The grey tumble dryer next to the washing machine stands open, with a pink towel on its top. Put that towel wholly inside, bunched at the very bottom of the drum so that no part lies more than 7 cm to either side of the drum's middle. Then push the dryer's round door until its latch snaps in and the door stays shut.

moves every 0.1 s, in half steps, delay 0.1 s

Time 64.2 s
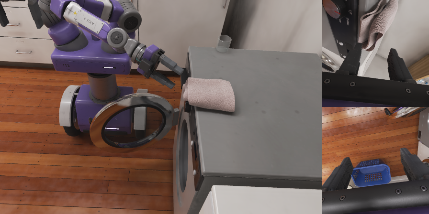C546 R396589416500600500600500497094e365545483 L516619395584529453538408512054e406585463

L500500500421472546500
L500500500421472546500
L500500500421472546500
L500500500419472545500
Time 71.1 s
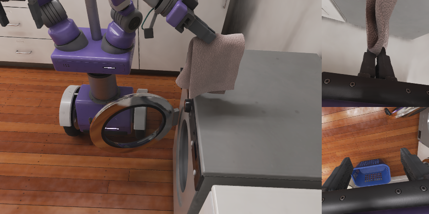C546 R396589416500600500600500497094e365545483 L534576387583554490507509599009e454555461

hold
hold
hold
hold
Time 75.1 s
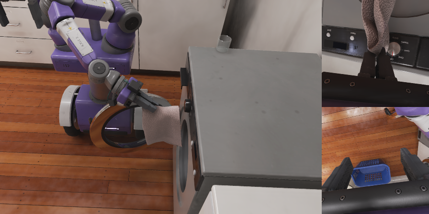C546 R396589416500600500600500497094e365545483 L500651390586543472532498595009e409587458

L504604489504488499500
L505604488504488499500
L508604488501488499500
L509604486501488499500
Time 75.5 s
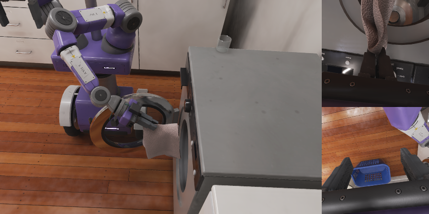C546 R396589416500600500600500497094e365545483 L501674387588543480524497597009e410605449

L509602486501488499500e535578464
L512594487503488497500e543578464
Re500498500 L513586488503490497500e543572473
L510566491501492499500e537554481
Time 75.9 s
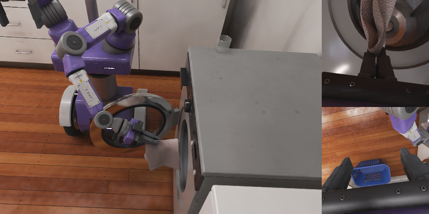C546 R396589416500600500600500497094e365546483 L503696384590541489515495599009e418622441

L506544495500494500500
L503524497500496500500
hold
L500498500
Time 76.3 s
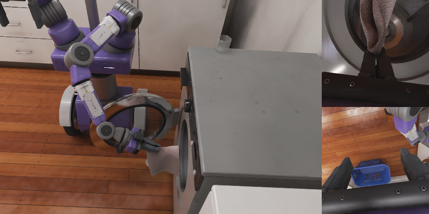C546 R396589416500600500600500497094e365545483 L505704383591541492511494599009e424632438

hold
hold
L500500500499498499500e510488494
Le522474486
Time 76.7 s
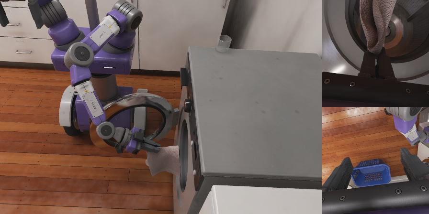C546 R396589416500600500600500497094e365545483 L505704383591541492512495599009e424631438

L500500500500498500500e529468482
Le534468481
Le538470480
Le542468481
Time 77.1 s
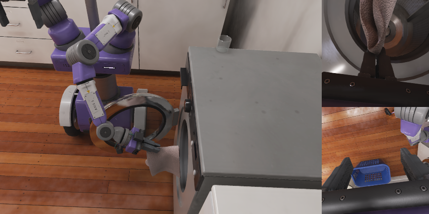C546 R396589416500600500600500497094e365545483 L505704383591541492511495599009e429626434

Le547470480
Re500498500 Le560468477
Le558476481
Le555482486
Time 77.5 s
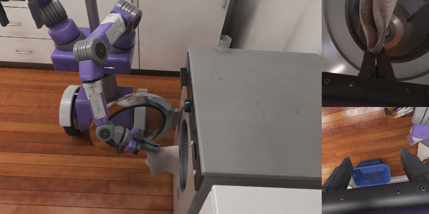C546 R396589416500600500600500497094e365545483 L505704383591541492511495599009e439620431

hold
Le519496497
hold
hold
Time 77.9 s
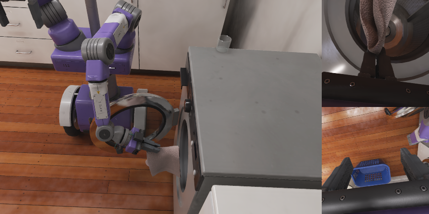C546 R396589416500600500600500497094e365545483 L505704383591541492511495599009e446617429

hold
hold
hold
hold
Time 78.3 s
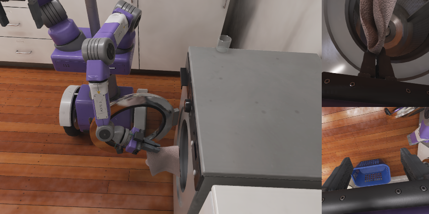C546 R396589416500600500600500497094e365545483 L505704383591541492511495599009e447617428

hold
L520510504
L539520508502498496500
L557532511500498494500
L567536513500498494500
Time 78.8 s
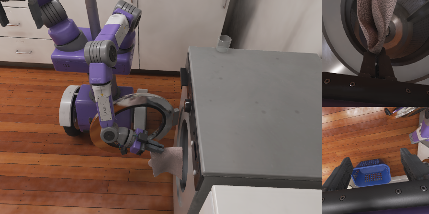C546 R396589416500600500600500497094e365545483 L510707384592539493510494599009e448620428

L577536518500498494500
L581532519500498494500
L582526524500496494500
L582520526502494496500
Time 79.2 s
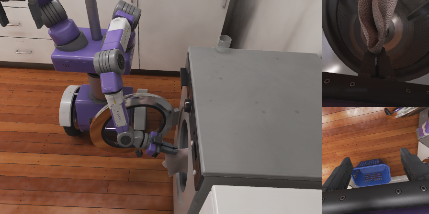C546 R396589416500600500600500497094e365545483 L527714388593535494509494599009e455629427

L582518529500492497500
L582518529499492499500
L581516525499494499500
L579516523499494499500
